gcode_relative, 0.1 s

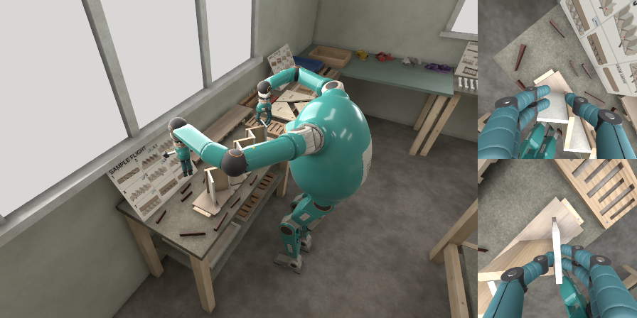R 385 -138 184, -3 -4 -100, -64 -77 5, 4, tips 0 -10 145, 12 10 146, -12 11 146. L 466 474 252, -1 1 -100, 80 -60 -1, 22, tips 0 20 145, 12 -19 146, -12 -19 146. Base. Camera -186 1093 1064, 39 -65 -65, -86 -51 -1

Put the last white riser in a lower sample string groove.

T1 G91 G1 X3.9 Y-2.2 Z-0.5 A0.0 B0.0 C0.0 S0.0
T2 G91 G1 X0.0 Y0.0 Z0.0 A0.0 B0.0 C0.0 S22.5
